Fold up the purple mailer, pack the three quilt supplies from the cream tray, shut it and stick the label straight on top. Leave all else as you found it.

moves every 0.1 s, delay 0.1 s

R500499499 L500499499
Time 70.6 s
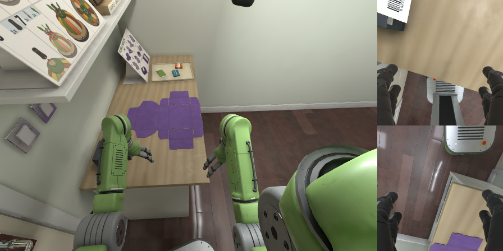C549 R538664333500600500407500465126t518426647i518574647m482574647r482426647e544627261 L441671341500600500594500535126t518574647i518426647m482426647r482574647e448624266 E480550

B500498501
B499493504
B498486509
B498479513
B497472517
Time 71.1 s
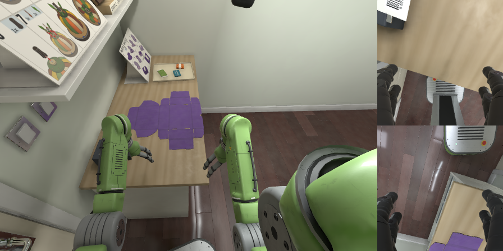C549 R539663334500600500406500465126t518426647i518574647m482574647r482426647e544627261 L442672341500600500594500535126t518574647i518426647m482426647r482574647e448624266 E480550

B496465521
B496459524
B496454527
B496450530
B495446533
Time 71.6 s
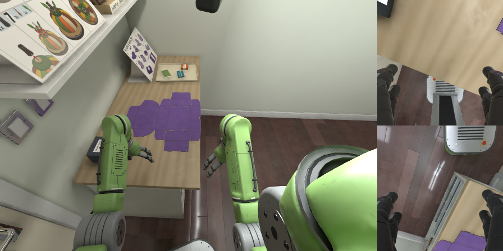C549 R538663334500600500406500465126t518426647i518574647m482574647r482426647e542627261 L441671341500600500594500535126t518574647i518426647m482426647r482574647e446624266 E480550

B495442535
B495439537
B495438538
B495437538
B494436538
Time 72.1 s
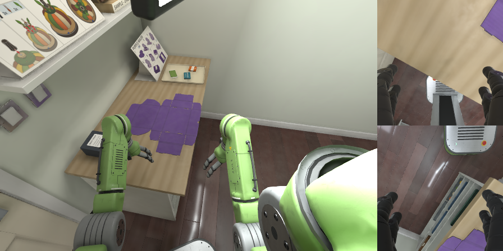C549 R538663334500600500406500465126t518426647i518574647m482574647r482426647e541627260 L441671341500600500594500535126t518574647i518426647m482426647r482574647e445624266 E480550

B494437538
B495439537
B495441535
B495444533
B495448531
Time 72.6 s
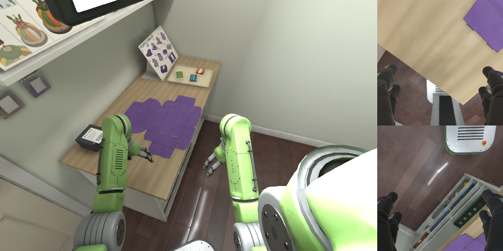C549 R538664334500600500406500465126t518426647i518574647m482574647r482426647e541627260 L441671341500600500594500535126t518574647i518426647m482426647r482574647e445624266 E480550

B496453529
B496458526
B496463522
B497469518
B498476515
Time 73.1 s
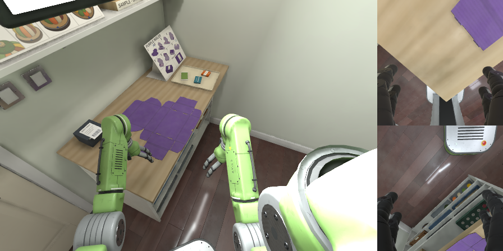C550 R537664333500600500407500465126t518426647i518574647m482574647r482426647e542627261 L440671341500600500594500535126t518574647i518426647m482426647r482574647e445624266 E480550

B498483511
B499490506
R498499498
B500496502
B501492505
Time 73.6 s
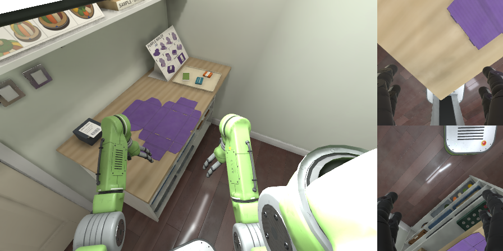C549 R537664333500600500407500465126t518426647i518574647m482574647r482426647e543627261 L440671341500600500594500535126t518574647i518426647m482426647r482574647e447624266 E480550

B502486509
B503481512
B504475515
B505470519
B505466522
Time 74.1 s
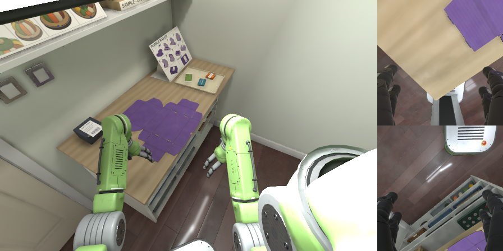C549 R538663334500600500406500465126t518426647i518574647m482574647r482426647e543627261 L441671342500600500594500535126t518574647i518426647m482426647r482574647e447624266 E480550

B506462524
B507457527
B508453529
B508450531
B509447534
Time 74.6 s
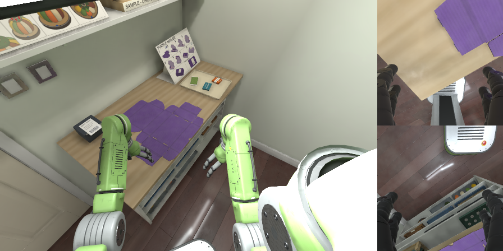C549 R538663334500600500406500465126t518426647i518574647m482574647r482426647e542627260 L441671342500600500594500535126t518574647i518426647m482426647r482574647e446624266 E480550

B510443536
B510441537
B511439538
B511438539
B511437540
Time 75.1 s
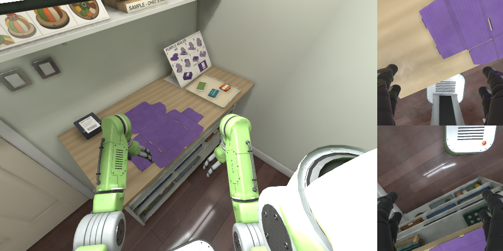C549 R538663334500600500406500465126t518426647i518574647m482574647r482426647e541627260 L441671342500600500594500535126t518574647i518426647m482426647r482574647e445624266 E480550

B511436541
B512435541
B512435540
B511436540
B511437540
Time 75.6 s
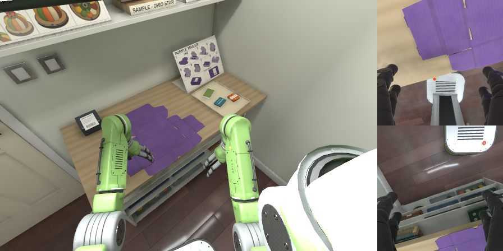C549 R538664334500600500406500465126t518426647i518574647m482574647r482426647e541627260 L441671341500600500594500535126t518574647i518426647m482426647r482574647e445624266 E480550

B511438539
B510440538
B510443536
B509446534
B509449532
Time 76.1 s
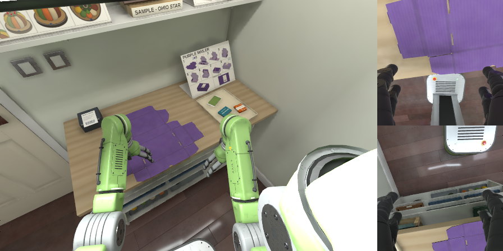C549 R538664334500600500407500465126t518426647i518574647m482574647r482426647e541627260 L441671341500600500594500535126t518574647i518426647m482426647r482574647e445624265 E480550

B508452530
B507456528
B506460526
B506464523
B505468519
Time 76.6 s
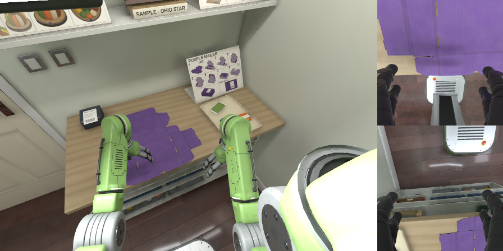C550 R538664333500600500407500465126t518426647i518574647m482574647r482426647e542627260 L441671341500600500594500535126t518574647i518426647m482426647r482574647e446624265 E480550

B504474516
B503479513
B503484510
B502489507
B501495504
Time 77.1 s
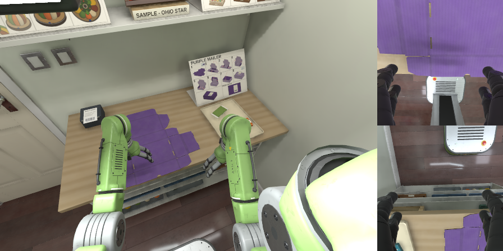C550 R537664333500600500407500465126t518426647i518574647m482574647r482426647e543627260 L440671341500600500594500535126t518574647i518426647m482426647r482574647e447624265 E480550

hold
hold
hold
hold
hold
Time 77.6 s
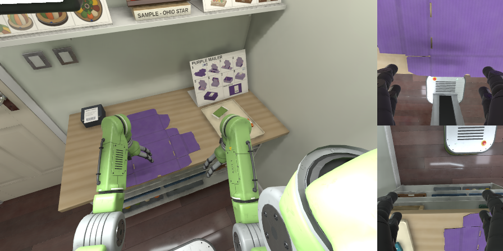C549 R538663334500600500406500465126t518426647i518574647m482574647r482426647e544627262 L441671341500600500594500535126t518574647i518426647m482426647r482574647e448624266 E480550

R501501499 L501500499
R500505499e500506501 L500505499e500506501
R499513499e500514501 L500514499e500514501
R499520499e500520501 L499520499e500520501
R500521499e500522501 L499521499e500521500
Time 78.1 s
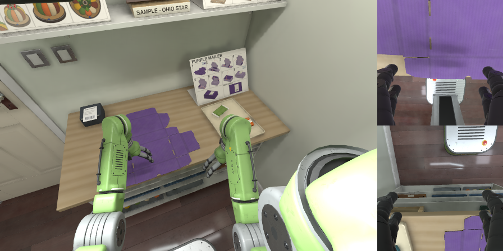C549 R538664334500600500406500465126t518426647i518574647m482574647r482426647e544626261 L441672341500600500594500535126t518574647i518426647m482426647r482574647e448623266 E480550

R500519499e500520501 L500519499e500520501
R500512499e500513501 L500512499e500514501
hold
hold
hold
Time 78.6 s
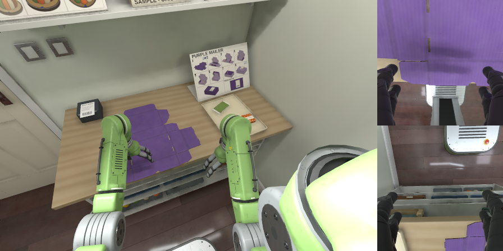C550 R538663333500600500407500465126t518426647i518574647m482574647r482426647e544627261 L441671341500600500594500535126t518574647i518426647m482426647r482574647e448624266 E480550

R500500499
L500500499
E505501
E526504
E553508
E573512
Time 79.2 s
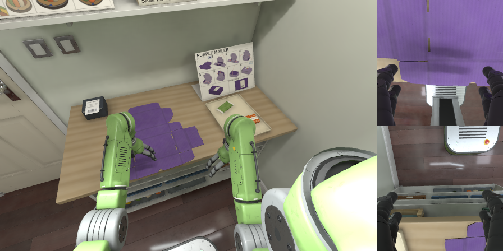C550 R544664331500600500405500470126t518426647i518574647m482574647r482426647e545627259 L447671345500600500596500530126t518574647i518426647m482426647r482574647e450624269 E483550

E573512
E552508
hold
hold
hold
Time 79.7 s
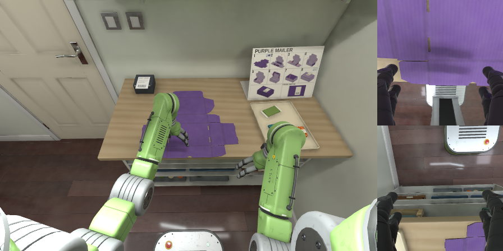C553 R571663316500600500400500499126t518426647i518574647m482574647r482426647e552626246 L482671356500600500600500501126t518574647i518426647m482426647r482574647e463623283 E500553

hold
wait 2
R497501515502492498500t500502500i500498500m500498500r500502500 L494500507502492498500t500498500i500502500m500502500r500498500
R494504532504484496500t500508500i500492500m500492500r500508500 L487501516504484496500t500492500i500508500m500508500r500492500
R493505538505481495500t500512500i500488500m500488500r500512500 L484502519505480495500t500488500i500512500m500512500r500488500
R492505538506480495500t500511500i500489500m500489500r500511500 L485501519505480495500t500489500i500511500m500511500r500489500
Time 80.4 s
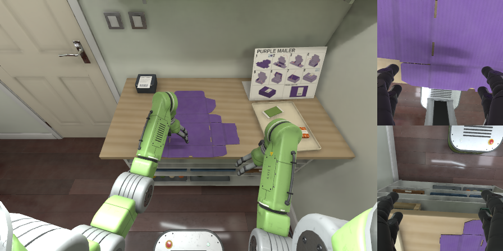C553 R570664322503600503401503488125t518430647i518570647m482570647r482430647e552628251 L481671360503600503599497512125t518571647i518429647m482429647r482571647e462624285 E500553

R493504537506480495500t500508499i500489499m500489499r500511499 L485501518505481495500t500492500i500511500m500511500r500489500
R493503537506480495500t500505500i500489500m500489500r500511500 L485500518506481495500t500494500i500511500m500511500r500489500
R493504537506480495500t500505500i500489500m500489500r500511500 L485501517506481495500t500495500i500511500m500511500r500489500
R493504537506481496500t500506500i500488500m500488500r500512500e500500520 L486500518505481496500t500495500i500511500m500511500r500489500
R494504537506481496500t500508500i500489500m500489500r500511500 L485501518505480496500t500493500i500511500m500511500r500489500
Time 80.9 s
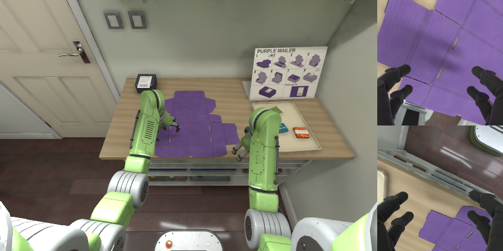C553 R567666343509599514413514453092t518443647i518552647m482552647r482448647e553631263 L473672371509599514587485546092t518556647i518448647m482448647r482552647e458627287 E500553

R493504537506480495500t500508500i500488500m500488500r500512500 L485501518506480495500t500492500i500511500m500511500r500489500
R493504537506480495500t500509500i500488500m500488500r500512500 L486501518506481495500t500491500i500511500m500511500r500488500
R494504537506481495500t500509500i500488500m500488500r500512500 L486501518505481496500t500491500i500512500m500512500r500488500
R494504537507481495500t500509500i500488500m500488500r500512500 L486501518505481496500t500491500i500512500m500512500r500488500
R494504537507480496500t500510500i500488500m500488500r500512500 L486501518506481495500t500491500i500512500m500512500r500488500
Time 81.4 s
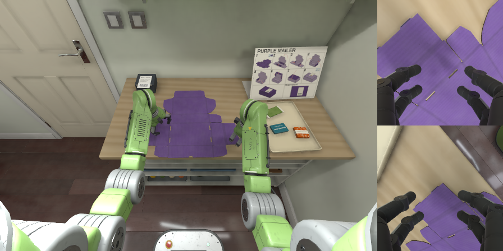C553 R564669364510596526436526427061t518457647i518534647m482534647r482466647e553630274 L465673382510596526563474573063t518544647i518464647m482464647r482535647e455627290 E500553

R494505537506480496500t500512500i500487500m500487500r500513500 L486501517506481495500t500488500i500513500m500513500r500487500
R494504537506480495500t500512500i500488500m500488500r500512500 L486500518505481496500t500488500i500513500m500513500r500487500
R494504537506480495500t500512500i500494500m500494500r500506500 L486501518505480496500t500487500i500506500m500506500r500494500
R495504537506480495500t500512500i500495500m500495500r500505500 L486501518506480495500t500487500i500506500m500506500r500494500
R495505537507480495500t500506500i500498499m500498499r500502499 L486501518506481495500t500495499i500503499m500503499r500497499
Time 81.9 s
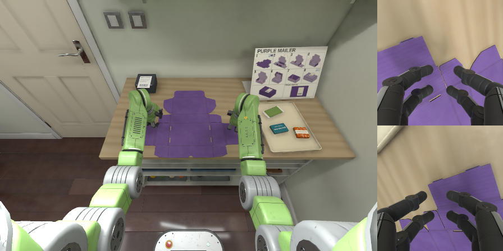C553 R560672386506592538469538412026t518474647i518517647m482517647r482483647e553627286 L457673393506592538530462587028t518526647i518482647m482482647r482518647e453627292 E500553

R495504535507481496500t500508497i500485494m500485494r500515494 L487500518505482496500t500491496i500517494m500517494r500483494
R496503528505485497500t500502500i500499500m500499500r500501500 L490500514504485497500t500497500i500502500m500502500r500499500
R497502520504489497500t500504499i500496499m500496499r500504499 L492500509504489498500t500497501i500498501m500498501
R499500510t500512496i500486494m500486494r500514494 L496500504502494499500
R500499502501498500500t500502500i500504501m500504501r500496501 Lt500499501
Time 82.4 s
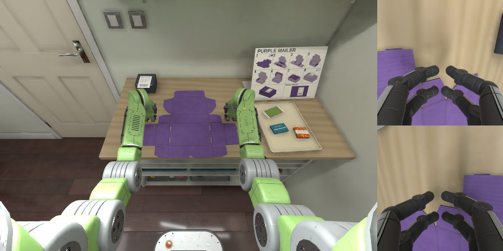C553 R557674403500589546500546411010t518484646i518510645m482510645r482490645e554622296 L451674402500589546500454589011t518516646i518489646m482489646r482512646e452626295 E500553

Rt500498502i500508503m500508503 L500498498t500499500r500501500
Rr500492503
hold
hold
hold
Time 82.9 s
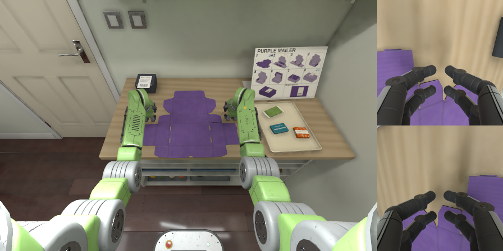C553 R557674404499588547501547412012t518486647i518514647m482514647r482486647e554622297 L451674402499588547499453588012t518515647i518486646m482486646r482514647e452626296 E500553

R500499498
hold
L500498498
hold
hold
R499508500 L499509499
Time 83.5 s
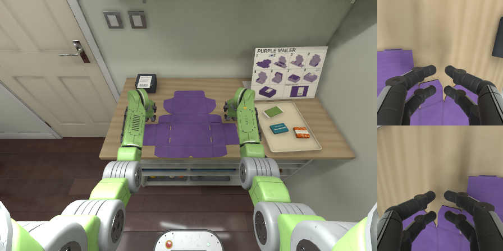C553 R557674404499588547501547412012t518486647i518514647m482514647r482486647e554622297 L451674402499588547499453588012t518515647i518486646m482486646r482514647e452626295 E500553

R499516500 L499517500
R499520500 L499520500
R499519499 L499518499
R499515499 L499516498
R499510498 L500511498
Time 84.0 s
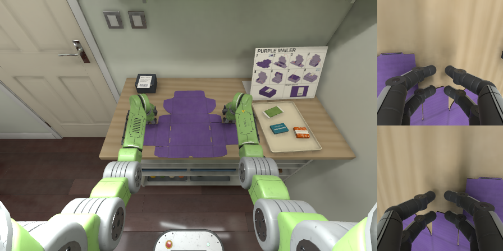C553 R557682404499589547501547412012t518486647i518514647m482514647r482486647e554623297 L450682402499589546499454589012t518515647i518486646m482486646r482514647e452627295 E500553

R500505498 L500505498
hold
Ri500502501 Li500497501m500497501
Ri500503501m500503501
R500502498i500504501 L500502498i500496502m500496502
R500502494m500504501 L500501494m500495502
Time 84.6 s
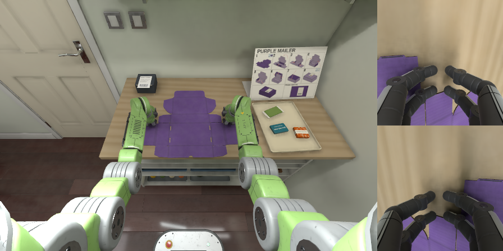C553 R557685405499588547501547412010t518486647i518512646m482512646r482486647e554623298 L450685403499588547499453588010t518515647i518488646m482488646r482514647e452627296 E500553

R500501491i500505502 L500501491i500495502
R500501492m500505502 L500501492m500494502
R500501495500500500500m500505502 Li500494502
Ri500506502m500505502 Lm500494502
hold
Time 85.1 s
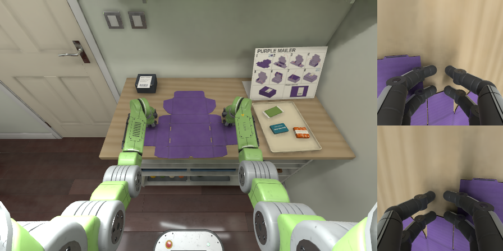C553 R557684403499588547502547412011t518486647i518513646m482513646r482486647e554625296 L450684400499588547499453588012t518515647i518487646m482487646r482514647e452629293 E500553

Rm500505502 B499500500
Li500495501 B491500500
Ri500506502 Lm500494501 B478500500
Rm500506502 Lm500493502 B470500500
Rm500508502 Li500493502 B474500500
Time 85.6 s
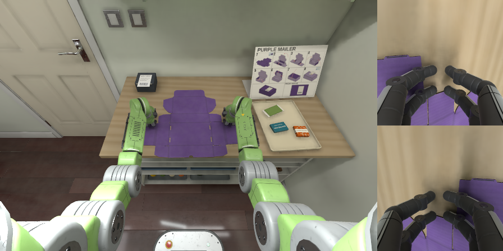C553 R557684401499588547502547412010t518486647i518512646m482512646r482486647e554625293 L450684399499588547499453588011t518515647i518487646m482488646r482514647e452628291 E500553

Ri500508502 Lm500492502
Ri500504501
Ri500499500m500500499 Li500502499m500498500
Ri500498499 Li500504499m500502500
Rm500500501 Li500503500
